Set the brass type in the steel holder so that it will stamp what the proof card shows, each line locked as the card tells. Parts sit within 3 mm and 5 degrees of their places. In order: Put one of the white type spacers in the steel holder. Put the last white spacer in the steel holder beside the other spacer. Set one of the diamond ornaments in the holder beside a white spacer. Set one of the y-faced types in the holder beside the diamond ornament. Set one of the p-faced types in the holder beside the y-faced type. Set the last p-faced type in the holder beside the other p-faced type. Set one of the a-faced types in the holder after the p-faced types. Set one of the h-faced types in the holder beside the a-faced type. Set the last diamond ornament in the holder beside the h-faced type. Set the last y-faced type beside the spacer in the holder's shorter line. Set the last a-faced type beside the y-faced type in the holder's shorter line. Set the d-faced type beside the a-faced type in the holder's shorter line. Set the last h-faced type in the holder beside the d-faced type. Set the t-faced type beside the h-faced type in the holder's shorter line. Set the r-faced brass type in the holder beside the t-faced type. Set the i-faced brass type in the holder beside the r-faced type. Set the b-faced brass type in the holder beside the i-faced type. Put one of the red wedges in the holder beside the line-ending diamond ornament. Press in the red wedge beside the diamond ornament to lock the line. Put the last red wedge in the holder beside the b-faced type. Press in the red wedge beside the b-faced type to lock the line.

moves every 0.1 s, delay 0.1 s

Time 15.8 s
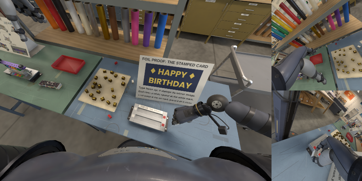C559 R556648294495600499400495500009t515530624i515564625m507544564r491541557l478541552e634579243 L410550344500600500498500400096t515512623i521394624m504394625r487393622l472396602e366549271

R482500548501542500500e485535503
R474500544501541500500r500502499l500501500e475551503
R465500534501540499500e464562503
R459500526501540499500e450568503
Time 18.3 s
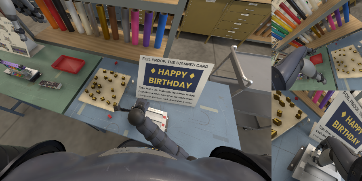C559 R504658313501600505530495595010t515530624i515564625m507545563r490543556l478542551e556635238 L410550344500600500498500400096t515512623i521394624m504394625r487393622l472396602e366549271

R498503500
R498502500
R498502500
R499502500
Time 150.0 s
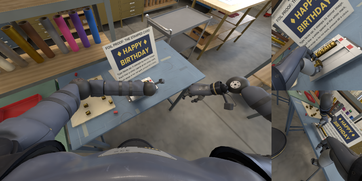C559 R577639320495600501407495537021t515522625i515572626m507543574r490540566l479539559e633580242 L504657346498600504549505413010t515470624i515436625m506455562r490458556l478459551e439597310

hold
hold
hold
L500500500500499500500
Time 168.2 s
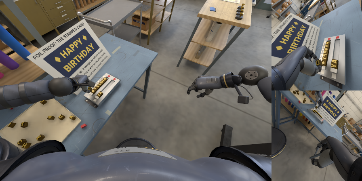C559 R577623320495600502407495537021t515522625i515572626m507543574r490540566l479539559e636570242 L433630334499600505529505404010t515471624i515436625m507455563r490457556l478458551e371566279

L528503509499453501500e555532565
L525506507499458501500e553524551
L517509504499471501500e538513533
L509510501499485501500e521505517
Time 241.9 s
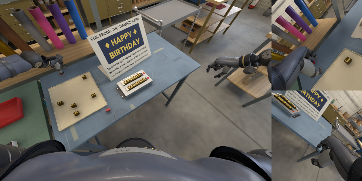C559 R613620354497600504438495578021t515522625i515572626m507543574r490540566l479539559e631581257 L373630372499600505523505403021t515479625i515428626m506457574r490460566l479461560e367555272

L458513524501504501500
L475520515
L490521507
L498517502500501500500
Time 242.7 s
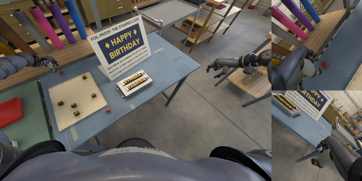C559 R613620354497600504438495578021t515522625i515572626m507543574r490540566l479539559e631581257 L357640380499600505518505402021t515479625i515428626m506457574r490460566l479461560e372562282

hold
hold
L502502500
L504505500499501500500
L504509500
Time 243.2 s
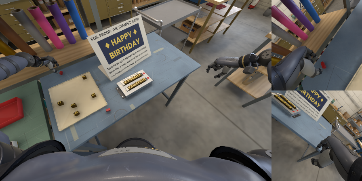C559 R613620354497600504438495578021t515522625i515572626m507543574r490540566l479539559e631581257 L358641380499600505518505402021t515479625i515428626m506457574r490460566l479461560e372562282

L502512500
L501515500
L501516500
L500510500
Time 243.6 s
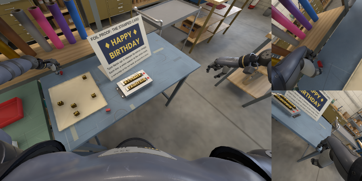C559 R613620354497600504438495578021t515522625i515572626m507543574r490540566l479539559e631581257 L358647380499600504517504402021t515479625i515428626m506457574r490460566l479461560e374565284

L500504500
hold
hold
Lt500495500i500506500
Lt500494500i500507500
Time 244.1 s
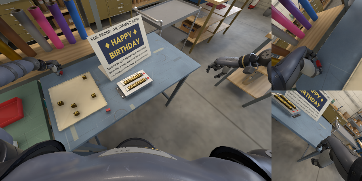C559 R613620354497600504438495578021t515522625i515572626m507543574r490540566l479539559e631581257 L358648380499600504517504402020t515478625i515429626m506457574r490460566l479461560e374566284

Lt500494499i500507499
Lt499494499i500507499
Li500506500
Lt500497499i500504499
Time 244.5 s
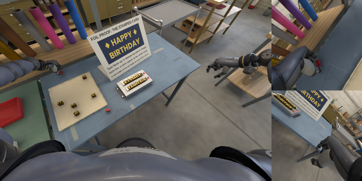C559 R613620354497600504438495578021t515522625i515572626m507543574r490540566l479539559e631581257 L358648380499600504517504402011t515473624i515436626m506457574r490460566l479461560e374566284

Lt502490497i502510496m500500497r500499498l500499498
Lt503483495i503517494r500500497l501500497
L500497500t502481494i503517494m500500497r500500497l501500497
L500482500m500500497r500500497l501500497e496486496
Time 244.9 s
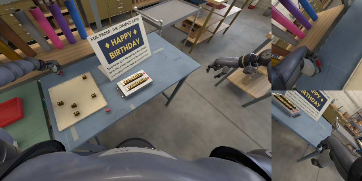C559 R613620354497600504438495578021t515522625i515572626m507543574r490540566l479539559e631581257 L358648380499600504517504402010t516472624i516437625m506457572r490460563l479461557e374566284

L500466499m500500497r500500497
L502459498m500500497r500500497l500500498
L507464494m500500497r500500497l500500498
L519476485500498500500
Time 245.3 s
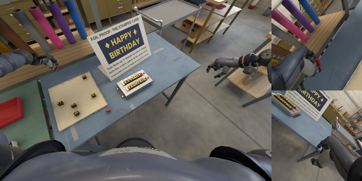C559 R613620354497600504438495578021t515522625i515572626m507543574r490540566l479539559e631581257 L360633380499600505517505402010t515471624i516437625m506456568r490460560l479461554e370557279

L532489475500496500500m500500497r500499497l500499498
L546496468500496500500
L555498464500495500500m500500497l500499498
L561499465500495500500
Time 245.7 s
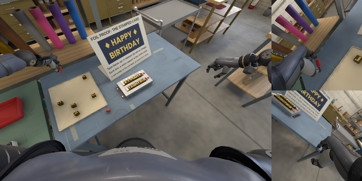C559 R613620354497600504438495578021t515522625i515572626m507543574r490540566l479539559e631581257 L378630367498600505523505403010t515471624i516437625m506456565r490459557l479460552e365555268

L563500467500495499500m500499498r500499499l500499499
L564501471499495499500
L566501475499494500500e506500519
L568502480499494500500r499498499l500499500
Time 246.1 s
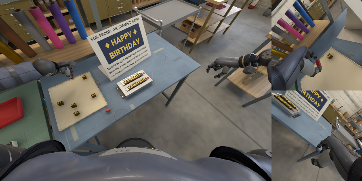C559 R613620354497600504438495578021t515522625i515572626m507543574r490540566l479539559e631581257 L405630354498600505531506405010t515471624i516437625m506455563r490458556l478459551e366555269

L569501485499495500500
L571501489499495500500
L571500493499495500500e536508556
L571500499499495499500e545507558
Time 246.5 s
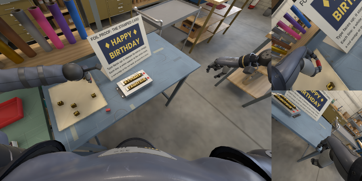C559 R613620354497600504438495578021t515522625i515572626m507543574r490540566l479539559e631581257 L435630349498600505539505408010t515471624i516437625m506455563r490457556l478458551e377559289

L570500504500495500500e553509556
L570500508500495500500e560511551
L569500512499495500500e564511544
L567500518499495500500e566511536
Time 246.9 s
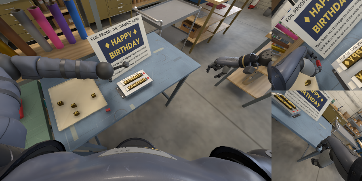C559 R613620354497600504438495578021t515522625i515572626m507543574r490540566l479539559e631581257 L465630353497600504546505411010t515471624i516437625m506455563r490457556l478458551e401563311

L567499522500495500500e568509529
L566500525501495500500e569507522
L563500527501495500500e569506515
L558502529500495499500e566506508
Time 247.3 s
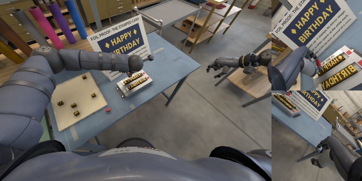C559 R613620354497600504438495578021t515522625i515572626m507543574r490540566l479539559e631581257 L493630363496600504553505415010t515471624i516437625m506455563r490457556l478458551e431566321

L550505528500496499500e560507502
L534509520501497500500e544507498
L517511511t503482495e525507497
L505510505e509505498
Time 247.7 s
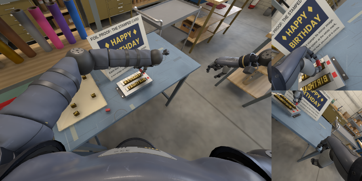C559 R613620354497600504438495578021t515522625i515572626m507543574r490540566l479539559e630581257 L508634372496600503557505418010t516471624i516437625m506455563r490457556l478458551e451569321

L500508502
hold
hold
L500500500
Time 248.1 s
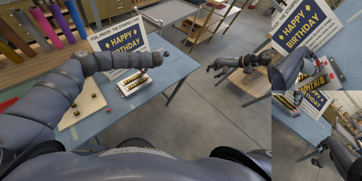C559 R613620354497600504438495578021t515522625i515572626m507543574r490540566l479539559e631581257 L509636373497600504557505418010t516471624i516437625m506455563r490457556l478458551e452570321

hold
hold
L500503499
L500506498500501499500
L500508498
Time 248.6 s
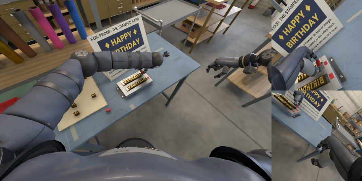C559 R613620354497600504438495578021t515522625i515572626m507543574r490540566l479539559e631581257 L509637373497600504557505418010t516471624i516437625m506455563r490457556l478458551e452571321

L500508499500500500500
L500506500
L500504500
L500504500
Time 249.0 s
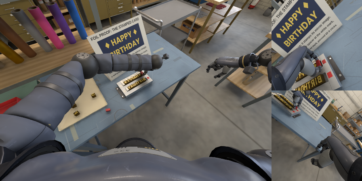C559 R613620354497600504438495578021t515522625i515572626m507543574r490540566l479539559e631581257 L509640372497600504556505418010t517471624i516437625m506455563r490457556l478458551e452573320

L500505500
L500504499t501483495
hold
hold
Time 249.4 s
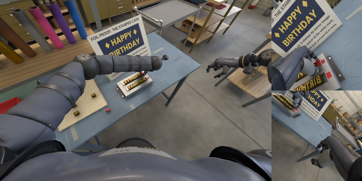C559 R613620354497600504438495578021t515522625i515572626m507543574r490540566l479539559e631581257 L509641372497600504556505418010t517471624i516437625m506455563r490457556l478458551e452574320

Lt500487497i501513496
Lt500496499i500505499
Lt500501500i500499500
Lt500503500i501499500
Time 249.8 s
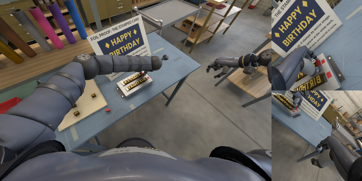C559 R613620354497600504438495578021t515522625i515572626m507543574r490540566l479539559e631581257 L509641372497600504556505418010t516471624i515435625m506455563r490457556l478458551e452574320

L500501500t500504500i501498500
Lt500505500i501498500
hold
Lt500505501
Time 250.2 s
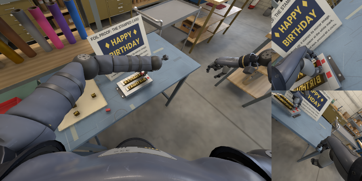C559 R613620354497600504438495578021t515522625i515572626m507543574r490540566l479539559e631581257 L509641372497600504556505418014t516473624i516432626m506455563r490457556l478458551e452574320

L500500500
L500496500t500505501
L500492500
L499491501498500499500t500501500m500501503r500501502l500501501
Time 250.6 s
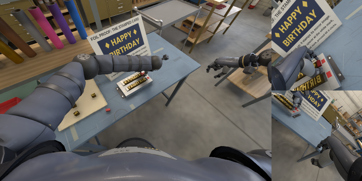C559 R613620354497600504438495578021t515522625i515572626m507543574r490540566l479539559e631581257 L509640372497600504556505417019t516478624i516432626m506455563r490457556l478458551e452573320

L498494501497500497500t499499500i499499500m500501506r501504504l501502505
L498497501i499498500r500501505l500501503
L499499500499500499500m500500506r500501503l501502505
L500499500m500500503r500499504l501501504
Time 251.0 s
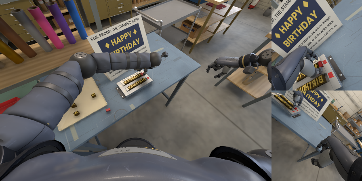C559 R613620354497600504438495578021t515522625i515572626m507543574r490540566l479539559e631581257 L509638372500600501556501417019t516477624i515430626m506457569r490459561l478460555e450572321

Lm500500502
Lt500495500i500505500m500500504r500501505l500500503
Lt499488500i500513500r500501503
Lt500488500i501513500
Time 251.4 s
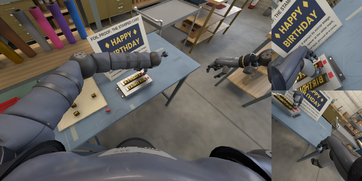C559 R613620354497600504438495578021t515522625i515572626m507543574r490540566l479539559e631581257 L509638372500600500556500417012t515472625i515434626m506457574r490460566l478461560e450572321

Lt500497499i500504499
Lt501491497i502509497m500500498r500500499l501500498
Lt500500499i500502500m499500500r500500501l501500500
Lt500494499i501508499m500500499r500500499l500500499
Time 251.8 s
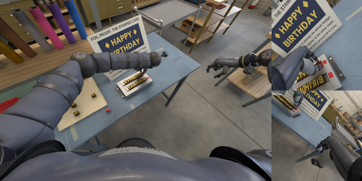C559 R613620354497600504438495578021t515522625i515572626m507543574r490540566l479539559e631581257 L509638372500600501556500417000t516463623i517445624m506457573r490460566l479461559e450572321

Lt501490497i502511496m500500497r500500497l500500497
Lt502485495i503515493r500500497l501500497
Lt499505501i499495501m500500502r500500501l500500501
Lt500502501i499498501m500500501r500500501l500500501
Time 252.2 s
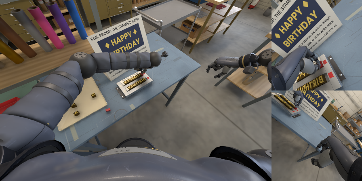C559 R613620354497600504438495578021t515522625i515572626m507543574r490540566l479539559e631581257 L509638372500600501556500417000t516460622i518449624m506457572r490460564l479461557e450572321

L500503500m500500499r500499499l500499500
L500505500t500498499i500503499l500499498
L499507500t499501501i499496501m500500502r500500502l500500502
L499507500m500500502r500500502l500500502
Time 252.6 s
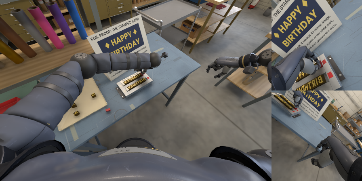C559 R613620354497600504438495578021t515522625i515572626m507543574r490540566l479539559e631581257 L509639373500600501556501417000t515462623i517448624m506457571r490459563l478460557e450573321

L499510499t500501501i500498501m500500502r500500502l501501502
L498512499t500497499i500503499m500500499r500500499l501500499
L498512500t501494498i501506498m500500497r500500497l501500497
Lt501496498i501505498
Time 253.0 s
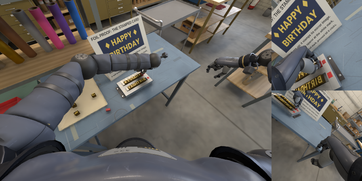C558 R613620354497600504438495578021t515522625i515572626m507543574r490540566l479539559e631581258 L509640374501600502556501417000t515461623i517448624m506457572r490460564l479460558e451574321

Lt501496499i501504499m500500497r500500497l500500498
Li500503499m500500497r500500497l500500498
L499511499t500496499
L499506499t500501500i500498500m500501500r499500500
L499500500t500510501i499489501m500501503r499500503l500500502e499495501
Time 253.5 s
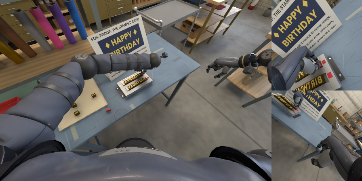C558 R613620354497600504438495578021t515522625i515572626m507543574r490540566l479539559e631582258 L509639373501600502556501417000t515461623i517448624m506456568r490460560l479460555e450574321

L499498500t500516501i499482501m500501504r500500504l500501504
L499497499t499516502i498482502m500500502r500500504
L499497499t500509501i499490501m500500502l500500502
L500497500t500503500i499497500m500499502r500500502l500500501
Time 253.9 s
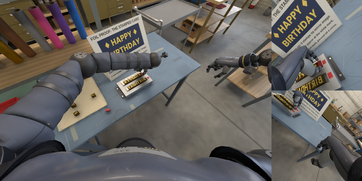C559 R613620354497600504438495578021t515522625i515572626m507543574r490540566l479539559e631581257 L509639372500600501556500417017t515476624i515430626m506457572r490460565l479461558e450572321

L500499500
Lm500499502
L500501500
L500502500
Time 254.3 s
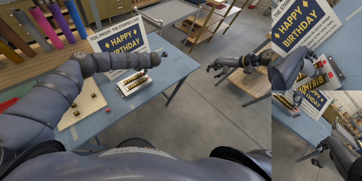C559 R613620354497600504438495578021t515522625i515572626m507543574r490540566l479539559e631581257 L509638372500600501556500417019t515477624i515429625m506457574r490460566l478461559e450572321

L500505500
L500507500
L500507500
L500505500
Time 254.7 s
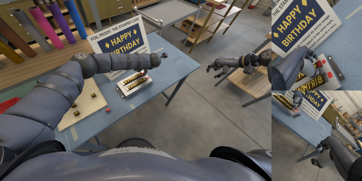C559 R613620354497600504438495578021t515522625i515572626m507543574r490540566l479539559e631581257 L509640372500600500556500417020t515477624i515429625m506456574r490460566l478461559e451573320

L499503500
hold
hold
Lt500496500i500505500
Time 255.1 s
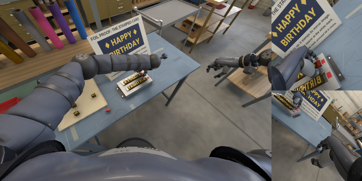C559 R613620354497600504438495578021t515522625i515572626m507543574r490540566l479539559e631581257 L509641373500600501556501417020t515477624i515429625m506456574r490460566l478461559e451574320

hold
hold
Lt500497500i501506500
Lt500497500
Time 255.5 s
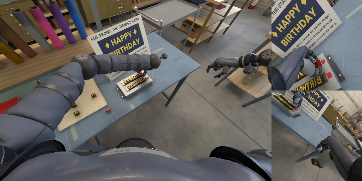C559 R613620354497600504438495578021t515522625i515572626m507543574r490540566l479539559e631581257 L509641373500600501556501417014t515474624i515432626m506456574r490460566l478461559e451574320

Lt500501500i501506500
Li500506500
Li500507500
Lt500496499i500505498m500500499
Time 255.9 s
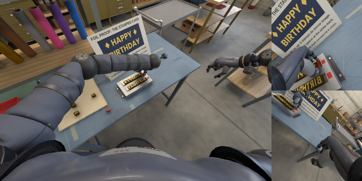C559 R613620354497600504438495578021t515522625i515572626m507543574r490540566l479539559e631581257 L509641373500600501556501417013t515475624i515437626m506456575r490460566l478461559e451573320

Lt501489498i502511496m500500497r500499498l501499498
Lt501483496i503516494r500500497
Lt501483496i503517494m500500497r500500497l501499497
Li503518494m500500497r500500497
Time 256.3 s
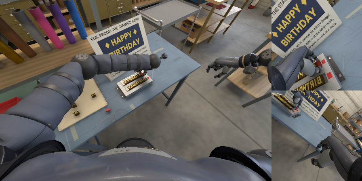C559 R613620354497600504438495578021t515522625i515572626m507543574r490540566l479539559e631581257 L509641373500600501556501417010t516472624i516438625m507456572r490460563l479460557e451574320

Li503517494m500500497r500500497l500500498
Lm500500497r500500497l500500498
Lt501484495m500500497r500500497l500500498
hold
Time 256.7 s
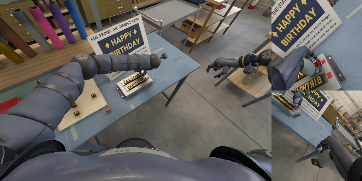C559 R613620354497600504438495578021t515522625i515572626m507543574r490540566l479539559e631581257 L509641373500600501557501418010t516472624i516438626m507456567r490460559l479460554e451574320

L501500499i502517494m500500497r500499497l500499498
L501499500
L501497500m500500497l500499498
L501495499m500499498r499499499
hold
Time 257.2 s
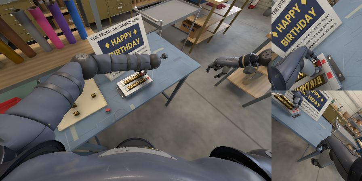C559 R613620354497600504438495578021t515522625i515572626m507543574r490540566l479539559e631581257 L509641372500600500556500417010t516472624i516437626m507456564r490459557l478459552e451573320

hold
Lm500500499r500499499
hold
L500498499t501488497i502516495r500499499
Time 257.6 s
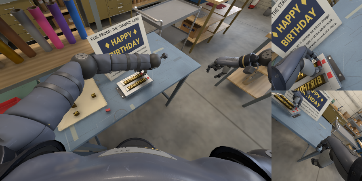C559 R613620354497600504438495578021t515522625i515572626m507543574r490540566l479539559e631581257 L509640373500600501556501417002t516466622i516442624m507455563r490458556l478459551e451573320

Lt501491498r500499500
Lt501489497i502513495
Lt501491497i502510496m500500502r500500501
Lt500500499i500501499r500502503l500501501
Lt499509501i499490500m500501506r500503507l501502506
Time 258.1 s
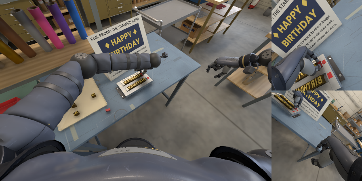C559 R613620354497600504438495578021t515522625i515572626m507543574r490540566l479539559e631581257 L509640373500600501556501417002t516466623i516442625m507455563r490457557l478459551e451573321

Lt499513502i499486501m499501510r500501505l501502507
Li499485502r500500503
Li499492501r500500502l500500503
Li499499500m500500502r500501503
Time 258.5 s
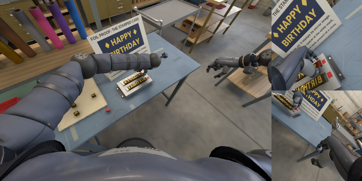C559 R613620354497600504438495578021t515522625i515572626m507543574r490540566l479539559e631581257 L509640372500600501556500417020t515477625i515428626m506457573r490459563l479461558e450573321

Lr500500502
Li500501500r500500502
hold
L500495500501500501500
L500485500503500502500
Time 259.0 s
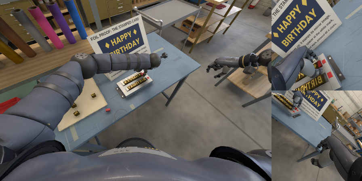C559 R613620354497600504438495578021t515522625i515572626m507543574r490540566l479539559e631581257 L509640373500600501556501417022t515479625i515427626m506457574r490460566l479461559e451573321

L500479499503501502500
L499479497502502501500
L494483491501507500500e482487504
L485490482500516500500
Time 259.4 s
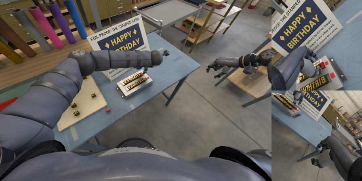C559 R613620354497600504438495578021t515522625i515572626m507543574r490540566l479539559e630581257 L509632372498600504554505416022t515479625i515427626m506457574r490460566l479461559e447568322

L475495471500525500500
L467498461499534500500
L464499456499539500500e424487486
L463501453499540500500e427484479
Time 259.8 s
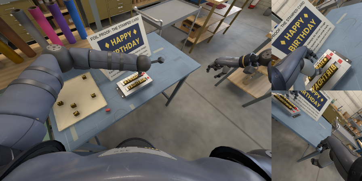C559 R613620354497600504438495578021t515522625i515572626m507543574r490540566l479539559e631581257 L498629358499600505516505401022t515479625i515427626m506457574r490460566l479461559e419563319

L464501453499540500500e428485471
L464500453499541500500e431485463
L464500453499541500500e435483457
L463501453499541500500e442479453
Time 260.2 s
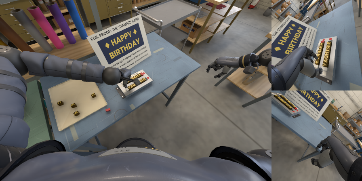C559 R613620354497600504438495578021t515522625i515572626m507543574r490540566l479539559e631581257 L482630338502600504457505410022t515479625i515427626m506457574r490460566l479461559e390557304

L464501455499540500500
L467500459499537500500
L471501463499533499500
L478503473499526499500e492469483
